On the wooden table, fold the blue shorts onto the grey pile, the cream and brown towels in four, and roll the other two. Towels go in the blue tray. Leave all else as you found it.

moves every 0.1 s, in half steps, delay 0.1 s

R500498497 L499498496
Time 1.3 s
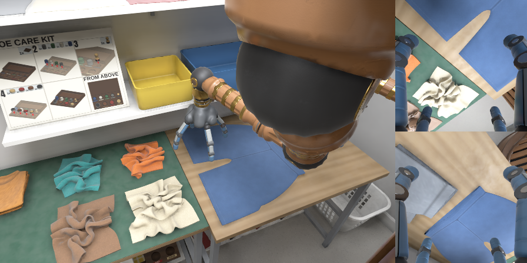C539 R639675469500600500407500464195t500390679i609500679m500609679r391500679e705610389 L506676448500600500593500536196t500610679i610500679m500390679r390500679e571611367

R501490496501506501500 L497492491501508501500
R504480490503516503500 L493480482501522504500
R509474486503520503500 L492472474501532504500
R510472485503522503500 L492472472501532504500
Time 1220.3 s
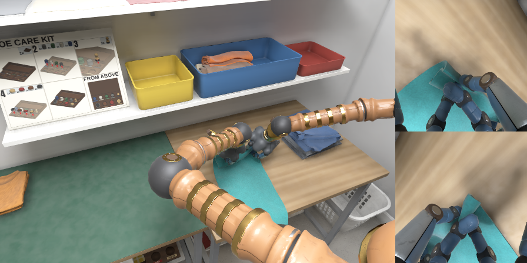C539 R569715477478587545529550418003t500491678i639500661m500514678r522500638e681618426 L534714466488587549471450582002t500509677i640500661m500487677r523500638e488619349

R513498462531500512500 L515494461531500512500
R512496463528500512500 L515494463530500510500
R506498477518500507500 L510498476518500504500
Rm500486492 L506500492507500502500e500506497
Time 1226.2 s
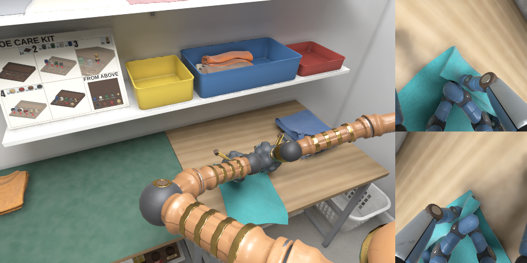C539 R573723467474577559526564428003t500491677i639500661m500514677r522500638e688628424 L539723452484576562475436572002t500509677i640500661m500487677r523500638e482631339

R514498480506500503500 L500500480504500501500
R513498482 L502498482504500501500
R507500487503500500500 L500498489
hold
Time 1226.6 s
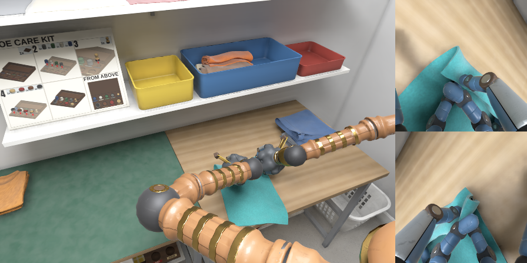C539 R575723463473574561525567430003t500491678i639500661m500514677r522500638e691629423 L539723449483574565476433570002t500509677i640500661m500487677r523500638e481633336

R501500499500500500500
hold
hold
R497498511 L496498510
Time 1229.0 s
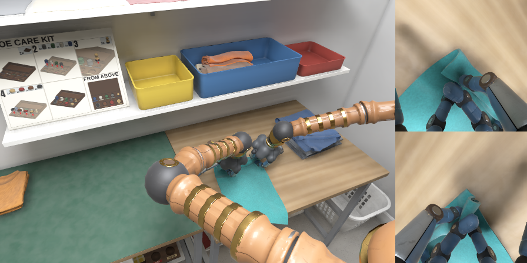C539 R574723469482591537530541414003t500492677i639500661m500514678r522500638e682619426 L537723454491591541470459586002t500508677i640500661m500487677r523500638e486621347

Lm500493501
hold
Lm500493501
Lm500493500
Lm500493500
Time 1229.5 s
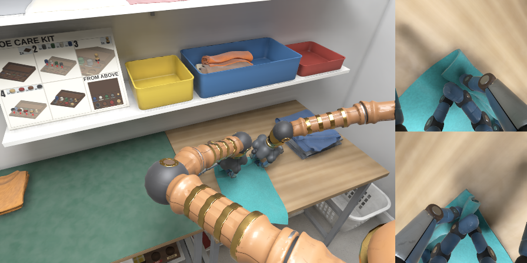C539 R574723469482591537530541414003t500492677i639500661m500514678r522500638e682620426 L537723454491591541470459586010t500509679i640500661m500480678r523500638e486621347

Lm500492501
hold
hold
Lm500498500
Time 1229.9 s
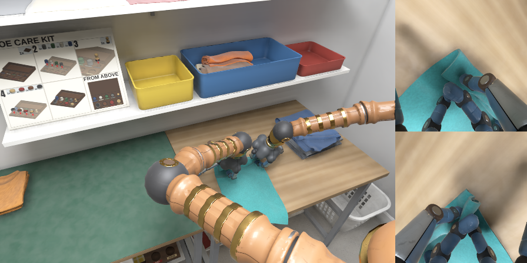C539 R574723469482591537530541414003t500492677i639500661m500514678r522500638e682620426 L537723454491591541470459586018t500509679i640500661m500472679r523500638e486621347

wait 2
Rt500498502m500507501
hold
Rm500507500
Rm500507500
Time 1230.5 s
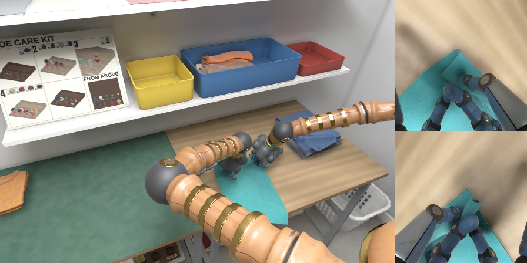C539 R574723469482591537530541414009t500491679i639500661m500519679r522500638e682620426 L537723454491591541470459586020t500509679i640500661m500471679r523500638e486621347

Rm500507500
Rm500507501
hold
hold
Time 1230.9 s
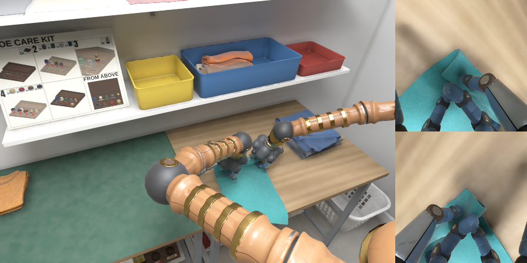C539 R574723469482591537530541414017t500490679i639500661m500527679r522500638e682620426 L537723454491591541470459586020t500509679i640500661m500470679r523500638e486621347

hold
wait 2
R501498499492500497500 L501498499490500496500
R501498499483500494500 L501498499480500494500
R500498500479500493500e470496501 L500498500479500493500
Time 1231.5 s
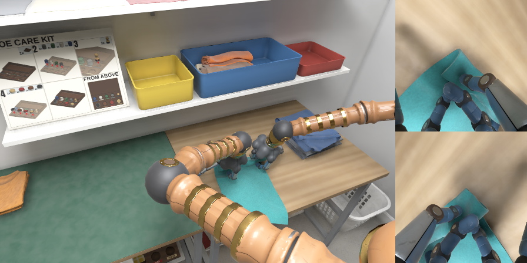C539 R574723469483592534531538413019t500490679i639500661m500529679r522500638e682619426 L537723454493592538470462587020t500509679i640500661m500471679r523500638e486621347

R501498499476500493500 L501498499479500493500e524496524
R501496499479500493500 L499496499479500493500
R501498499480500494500 L501496499480500494500
R500500497487500496500 L501498499487500496500
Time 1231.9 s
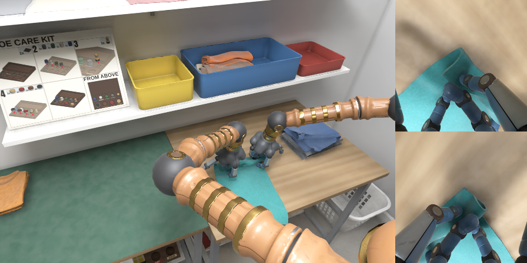C539 R574723468488598519532522408020t500490679i639500661m500529679r522500638e677618426 L537723454498597522468478592020t500510679i640500661m500470679r523500638e490619352

R500498497 L501498499
hold
hold
Lm500492500
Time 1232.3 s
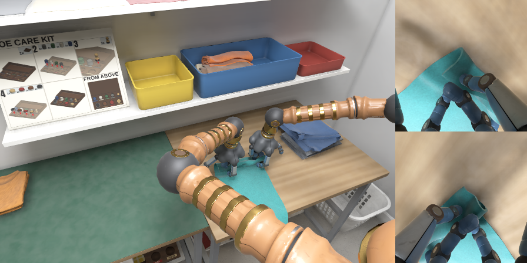C539 R574723468490599513533516407020t500490679i639500661m500529679r522500638e675619426 L537723454500599517468484593020t500510679i640500661m500470679r523500638e492619353

Lm500493499
Lm500493499
Lm500491500
Lm500490501
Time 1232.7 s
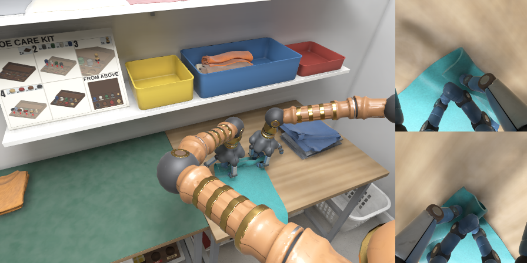C539 R574723468490599513533516407020t500490679i639500661m500529679r522500638e675619426 L537723454500599517468484593026t500510679i640500661m500464678r523500638e492619354

Lm500491501
hold
hold
hold
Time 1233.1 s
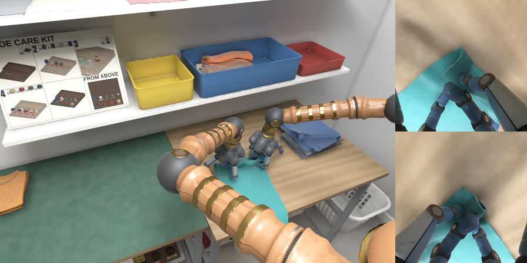C539 R574723468490599513533516407020t500490679i639500661m500529679r522500638e675619426 L537723454500599517468484593036t500510679i640500661m500454679r523500638e492619353

Rm500507499
hold
Rm500507499
Rm500508500
Rm500509501
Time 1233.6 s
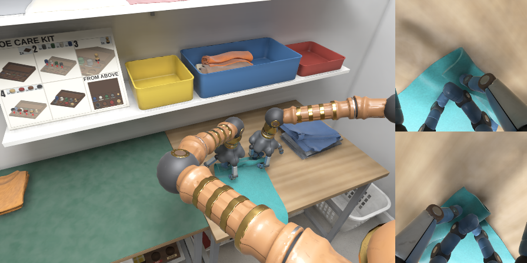C539 R574723468490599513533516407026t500490679i639500661m500535678r522500638e675619426 L537723454500599517468484593037t500510679i640500661m500453679r523500638e492619353

Rm500510501
hold
hold
hold
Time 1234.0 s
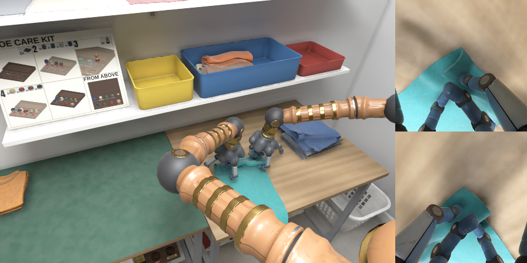C539 R574723468490599513533516407036t500490679i639500661m500546679r522500638e675619426 L537723454500599517468484593037t500510679i640500661m500453679r523500638e492619353

hold
R504484487496500499500
R509474477493500498500
R510482470493500498500
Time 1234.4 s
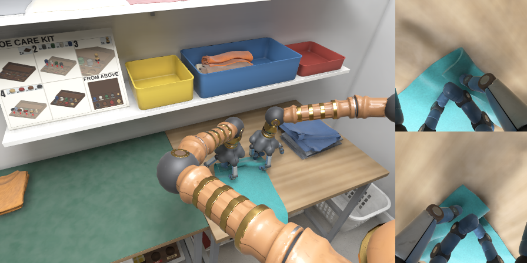C539 R574721466490599511533514407037t500490679i639500661m500547679r522500638e675619426 L537723454500599517468484593037t500510679i640500661m500453679r523500638e492619353

R510496470
R507502482
R504500493499500499500e492500500
Re489498500
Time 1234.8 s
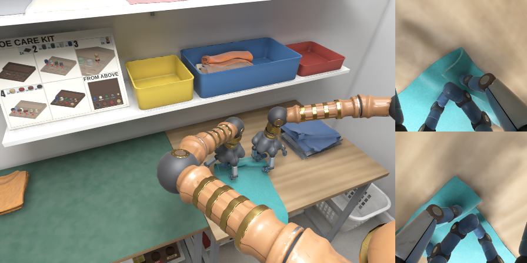C539 R576720462491599509533511406037t500490679i639500661m500547679r522500638e678618426 L537723454500599517468484593037t500510679i640500661m500453679r523500638e492619353

hold
Rm500491501
Rm500493502
Rm500493501
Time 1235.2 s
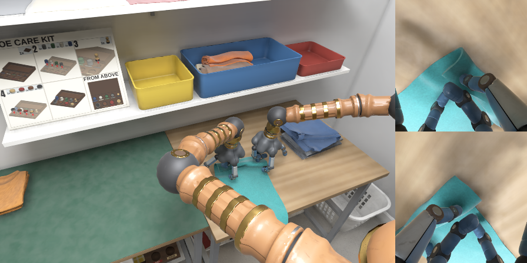C539 R576720462492599508533511406034t500490679i639500661m500544680r522500638e677617426 L537723454500599517468484593037t500510679i640500661m500453679r523500638e492620353

Rm500490499
Rm500489498
hold
hold
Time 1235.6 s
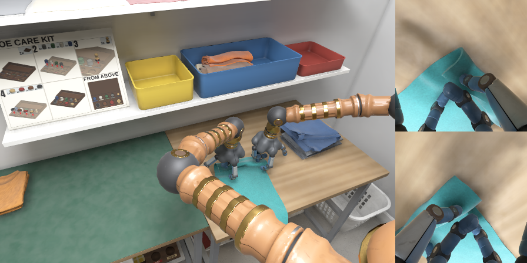C539 R576720462492599508533511406023t500490679i639500661m500532679r522500638e677617426 L537723454500599517468484593037t500510679i640500661m500453679r523500638e492620353

hold
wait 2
R500514497
R500528497
R501520499
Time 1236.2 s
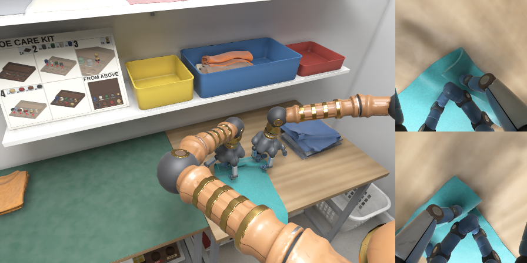C539 R576722462492599508533511406020t500490679i639500661m500530679r522500638e677618426 L537723454500599517468484593037t500510679i640500661m500453679r523500638e492620353

R501504501
hold
hold
L501502496
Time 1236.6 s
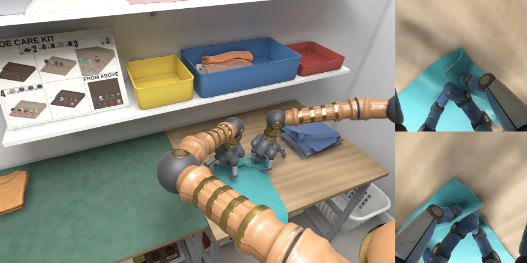C539 R576724462492599508533511406020t500490679i639500661m500530679r522500638e676620426 L537723454500599517468484593037t500510679i640500661m500453679r523500638e492620353

L501506496
hold
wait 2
Lm500507502
hold
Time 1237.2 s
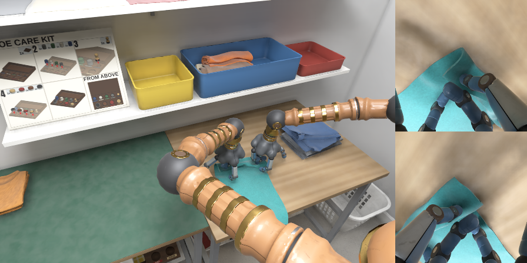C539 R576724462492599508533511406020t500490679i639500661m500530679r522500638e676620426 L537724453500599517468484593037t500510679i640500661m500453679r523500638e492620353

hold
Lm500510499
Lm500511498
hold
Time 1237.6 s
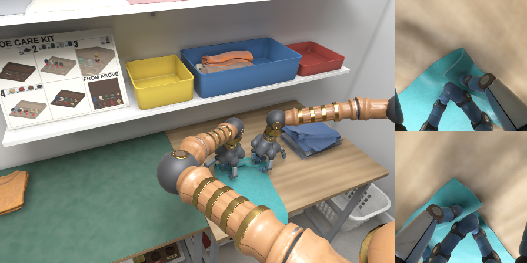C539 R576724462492599508533511406020t500490679i639500661m500530679r522500638e676620426 L537724453500599517468484593029t500510679i640500661m500461681r523500638e492620353

hold
hold
hold
Rt500515490m500493501
Rm500492500
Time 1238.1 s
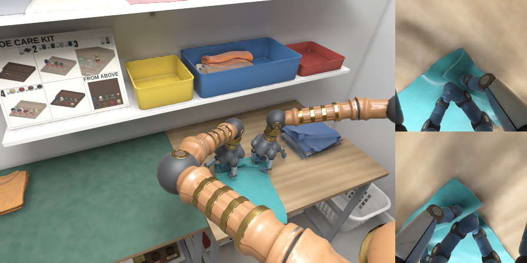C539 R576724462492599508533511406020t500490679i639500661m500530679r522500638e676620426 L537724453500599517468484593021t500510679i640500661m500469679r523500638e492620353

Rm500491499
Rm500488496
Rm500488495
Rm500488495
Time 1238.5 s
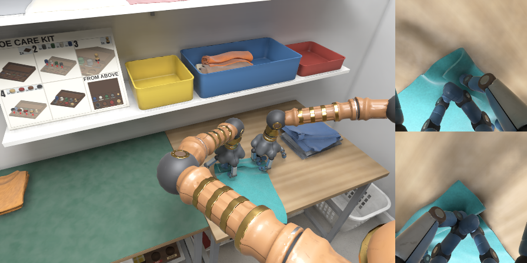C539 R576724462492599508533511406001t500502671i639500661m500523679r522500637e676620426 L537724453500599517468484593021t500510679i640500661m500469679r523500638e492620353

Rm500487494
hold
hold
Lt500485490m500507501
Rm500487494 Lm500508500
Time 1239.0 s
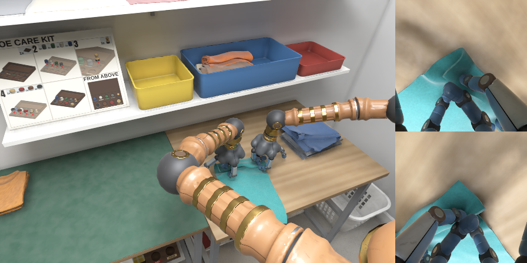C539 R576724462492599508533511406001t500500673i639500661m500521679r522500637e676620426 L537724453500599517468484593021t500510679i640500661m500469679r523500638e492620353

Lm500509499
Lm500512496
Rm500487494 Lt500497497m500512496
Lm500512495
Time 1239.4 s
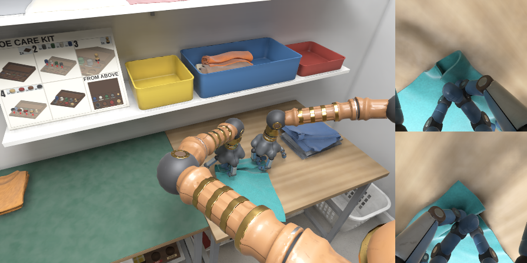C539 R576724462492599508533511406001t500500673i639500661m500521679r522500637e676620426 L537724453500599517468484593002t500498671i640500661m500476680r523500637e492620353

Lm500513495
Rm500486493 Lm500513494
Lm500513494
Lm500514494
hold
Lm500514493
